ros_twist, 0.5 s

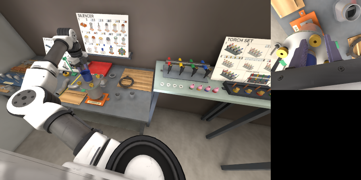R 676 448 221, -1 0 -100, 98 -18 -1, 35. Base. Head 11 49. Camera 247 15 610, 65 13 -75, 20 -98 0

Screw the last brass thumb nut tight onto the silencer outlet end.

twist: {linear: {x: 0.002, y: 0.003, z: 0.003}, angular: {x: 0.01, y: -0.01, z: 2.19}}
gripper: {position: 0.035}
cmd_vel: {linear: {x: 0.000, y: 0.000}, angular: {z: 0.000}}
head: {pan: 0.00, tilt: 0.00}
